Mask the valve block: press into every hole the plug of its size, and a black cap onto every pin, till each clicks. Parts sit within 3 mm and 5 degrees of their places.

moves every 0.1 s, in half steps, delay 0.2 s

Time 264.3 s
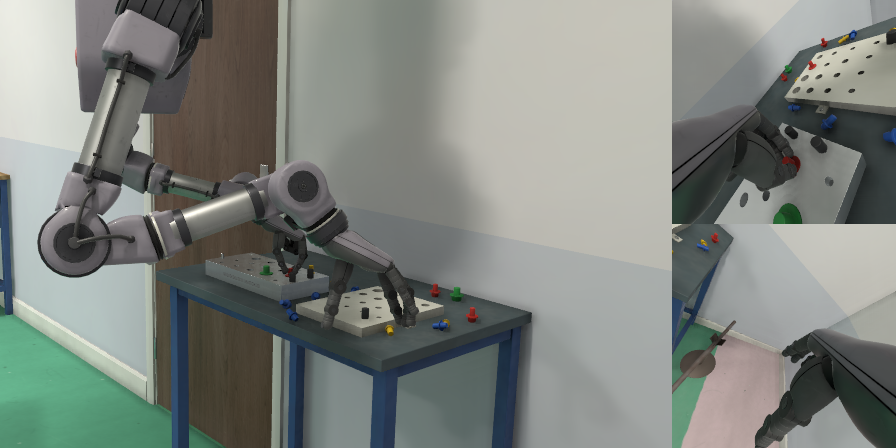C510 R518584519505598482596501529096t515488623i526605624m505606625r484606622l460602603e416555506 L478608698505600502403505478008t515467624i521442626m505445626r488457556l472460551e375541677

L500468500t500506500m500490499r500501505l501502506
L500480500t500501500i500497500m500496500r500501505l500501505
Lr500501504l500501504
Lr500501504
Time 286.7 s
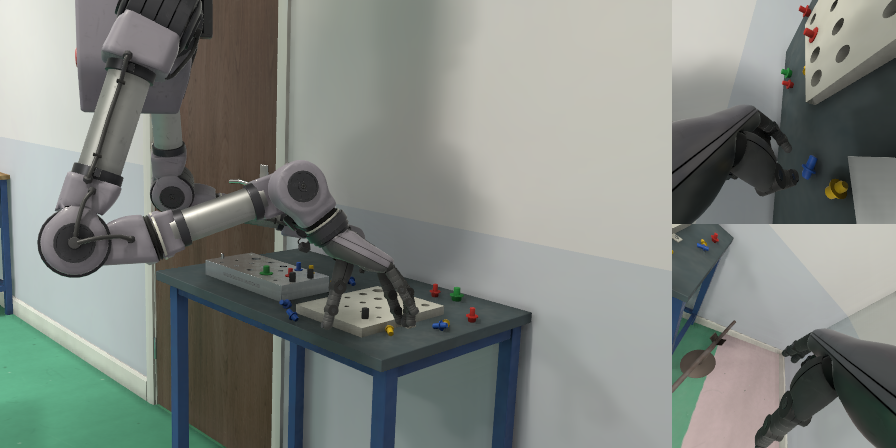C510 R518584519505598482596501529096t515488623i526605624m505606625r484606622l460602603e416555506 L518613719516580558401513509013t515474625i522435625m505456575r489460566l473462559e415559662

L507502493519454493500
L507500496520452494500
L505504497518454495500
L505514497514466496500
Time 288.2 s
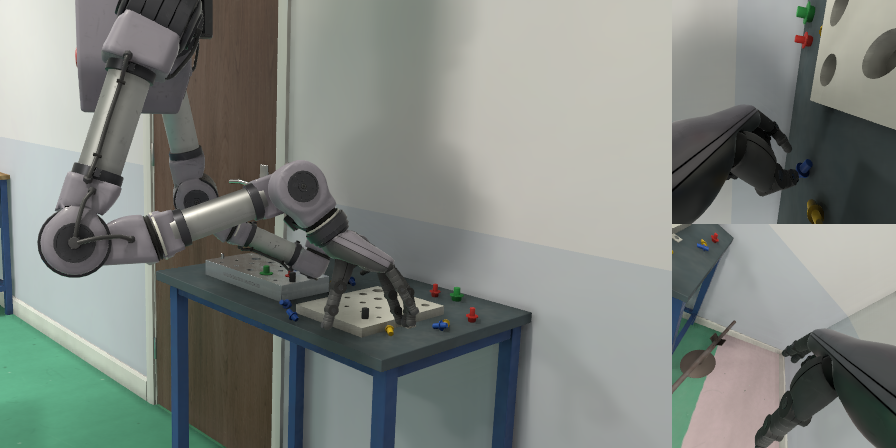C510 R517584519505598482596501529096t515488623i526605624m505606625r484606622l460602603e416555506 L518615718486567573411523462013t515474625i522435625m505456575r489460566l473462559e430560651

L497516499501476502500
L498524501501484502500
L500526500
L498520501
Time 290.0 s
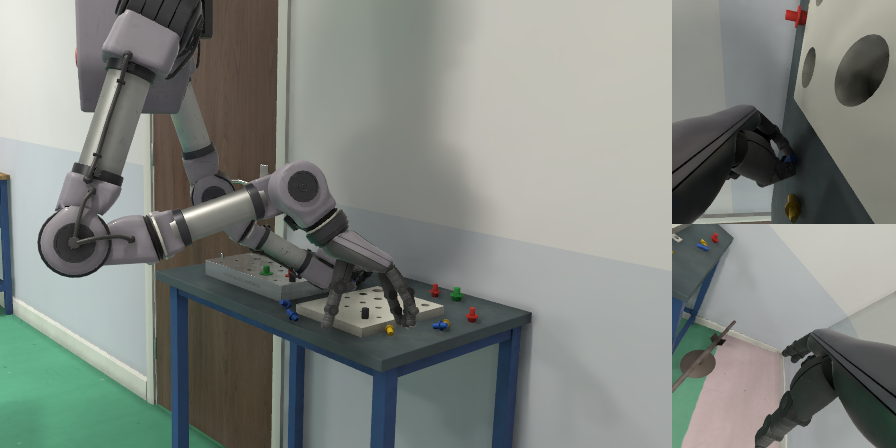C510 R518584519505598482596501529096t515488623i526605624m505606625r484606622l460602603e416555506 L517621718475567570417523449001t515464625i521441626m505456575r489460566l473462559e439559651

L493478500493502497500t501496499i500504499m500500497r500500497
L484454501487506494500m500500497r500500497l500500498
L474428500477510491500m500500497l500499498
L465414501469512489500t501494498i499505498m500500497r500499498
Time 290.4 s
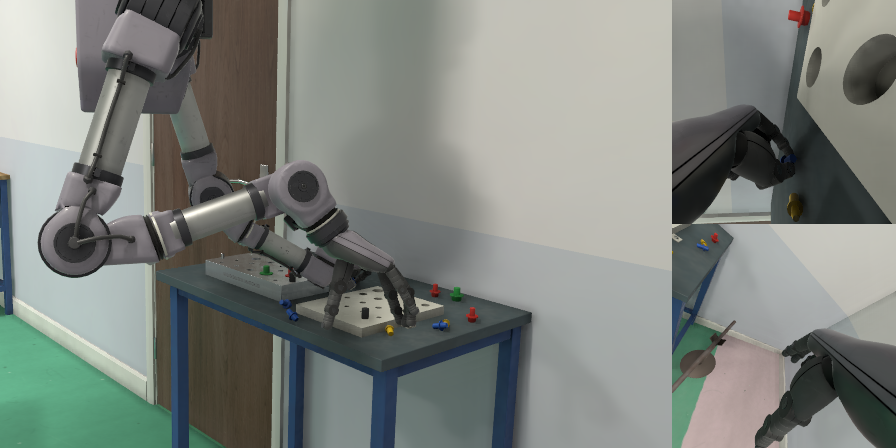C510 R518584519505598482596501529096t515488623i526605624m505606625r484606622l460602603e416555506 L516618718477569568417522449000t514464624i521442625m505456571r489460562l473462556e433560650

L455424500459516488500t501493498i499506498m500500497r500499498l500499498
L449440502448522486500t501492497i499507497m500500497r500499498
L443458501444524486500t502491497i499509497m500500497r500499498l500499498
L443472501442524487500t502490497i499510496m500500497r500499498l500499498
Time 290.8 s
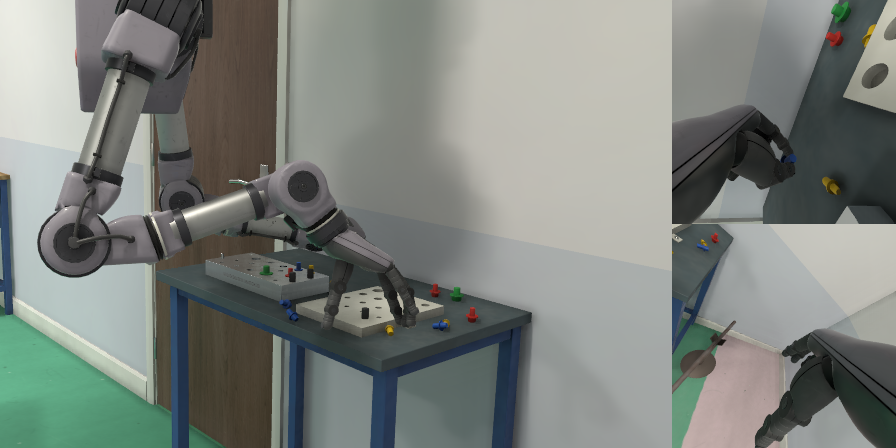C510 R518584519505598482596501529096t515488623i526605624m505606625r484606622l460602603e416555506 L509603717489586550414517453000t514463624i521442625m505456567r488459559l473461554e414560657

L443484501440524491500m500499498r500499498
L444490502439524494500m500499498
L444494505440524498500t503490497
L447496503440522498500
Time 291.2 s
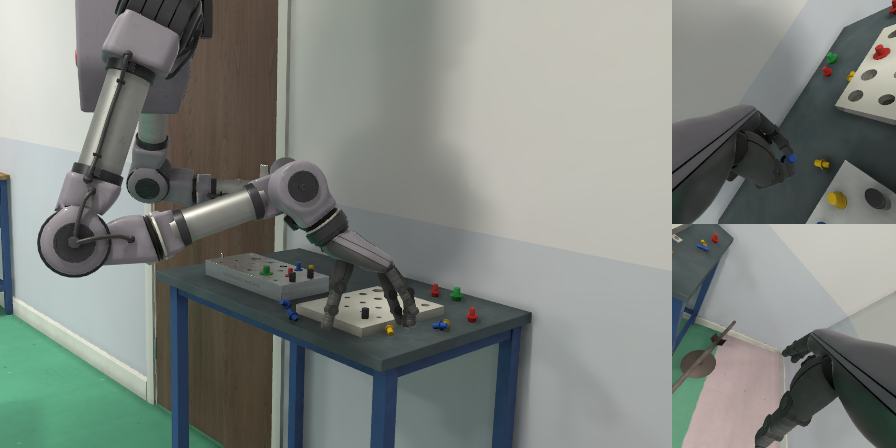C510 R518584519505598482596501529096t515488623i526605624m505606625r484606622l460602603e416555506 L497599715502599512407507465000t514463624i521443625m505456564r488458557l472460551e393545684

L453498504445518499500
L457500506452516502500
L460502509456514505500
L459504510452516507500
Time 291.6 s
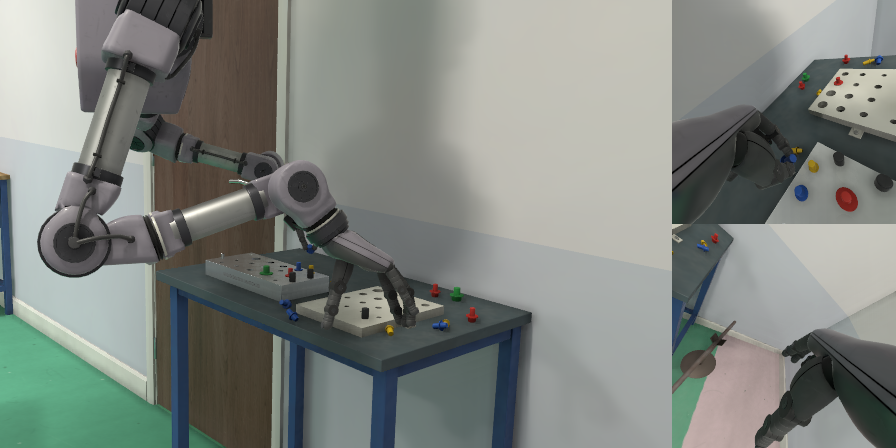C510 R518584519505598482596501529096t515488623i526605624m505606625r484606622l460602603e416555506 L486598713501595470402495481000t514463624i521443625m505455563r488457556l472460551e388521707

L460506509450518508500
L461510506449518506500
L460520504450518508500
L468532502460514509500
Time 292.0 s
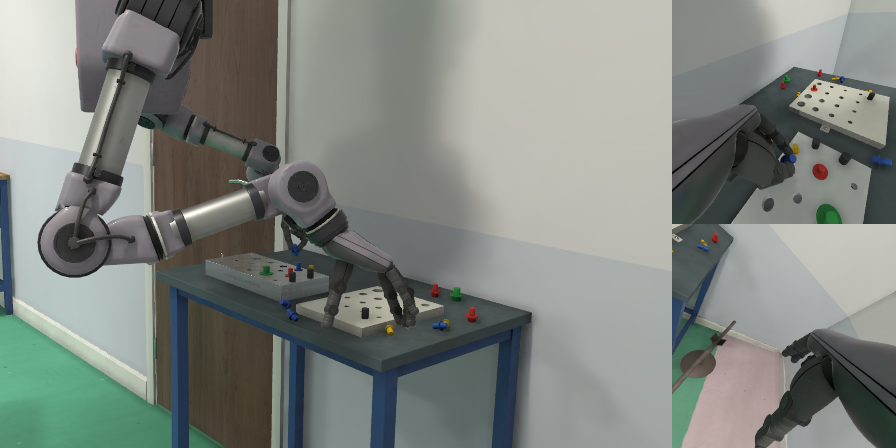C510 R518584519505598482596501529096t515488623i526605624m505606625r484606622l460602603e416555506 L478599713492582444401487495000t514463624i521443625m505455563r488457556l472460551e394518711

L481542500474510507500
L490536499
L496520500495502503500t503491497i500508497
Ll500499499
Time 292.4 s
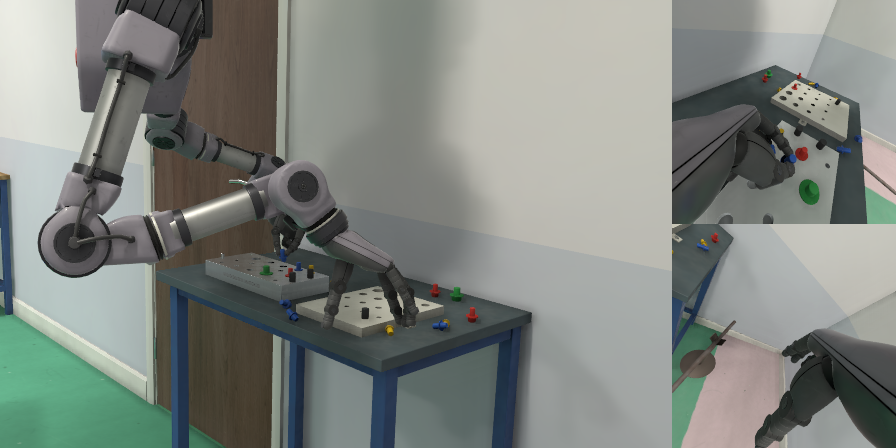C510 R518584519505598482596501529096t515488623i526605624m505606625r484606622l460602603e416555506 L472605713483566427402483508000t514463624i521443625m505455563r488457556l472460551e405530705

Lt502495499i499505499
Lt502496499i500504499m500500502r500500501l500500501
Lm500500503r500501502l500501502
Ll500501502
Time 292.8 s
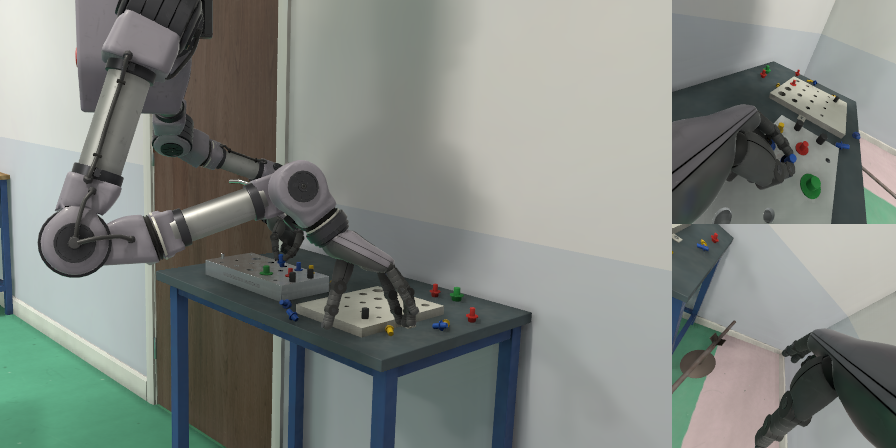C510 R518584519505598482596501529096t515488623i526605624m505606625r484606622l460602603e416555506 L472606713482565426402482508000t515464624i521442625m505455563r488457556l472459551e406531704

Lm500501502r500501502l500501502
hold
hold
L497502499
L497508499
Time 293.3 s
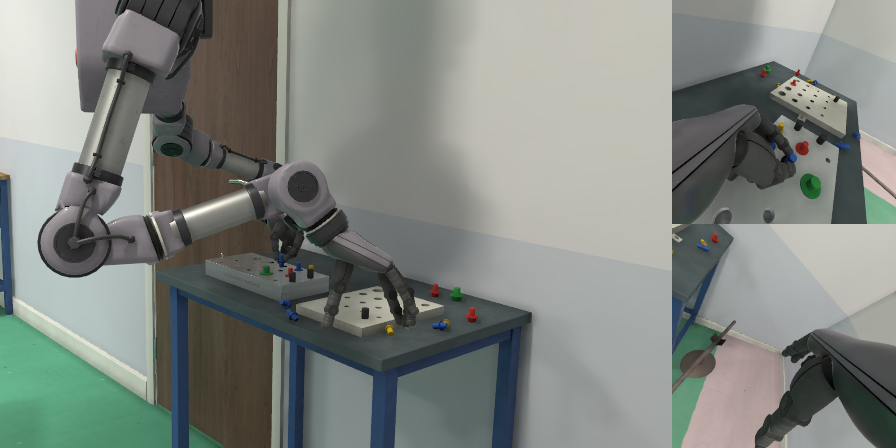C510 R518584519505598482596501529096t515488623i526605624m505606625r484606622l460602603e416555506 L472606713482565426402482508000t515464624i521442625m505456566r488459559l473461554e406531704

L497514499
L499516498
L500514500
L501514502
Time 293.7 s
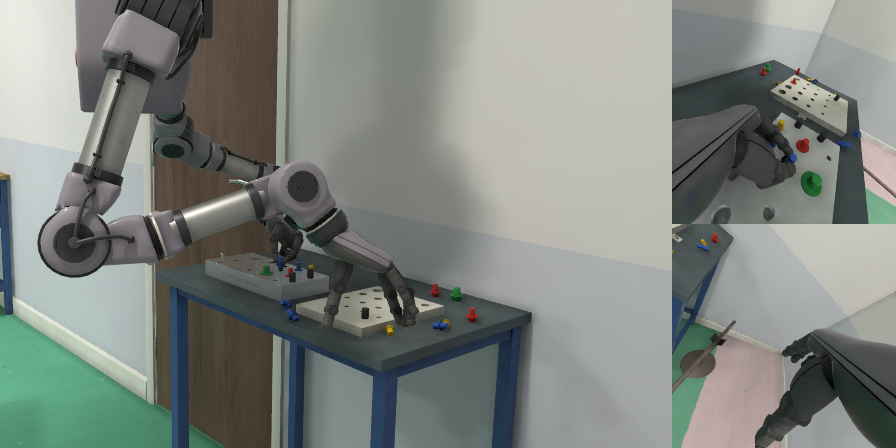C510 R518584519505598482596501529096t515488623i526605624m505606625r484606622l460602603e416555506 L471609712482565426402482508000t515464624i521442625m505456566r488459559l473461554e407532703

hold
hold
L498500501
hold
